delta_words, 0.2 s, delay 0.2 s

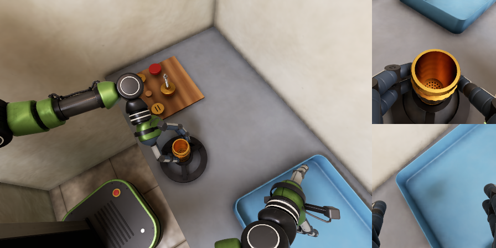R 267 549 40, 67 74 11, -7 21 -98, 126, tips 0 -75 146, 12 74 147, -12 74 147. L -50 611 194, 71 62 -32, -42 1 -91, 49, tips 0 34 145, 12 -32 146, -12 -32 146. Base. Camera 1522, -5 91 41, 100 5 0

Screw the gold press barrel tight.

R right 1 down 1 L right 2 away 3 cw 32 tipleft 1 close 16t500481496i500513497m500513497 B500500500
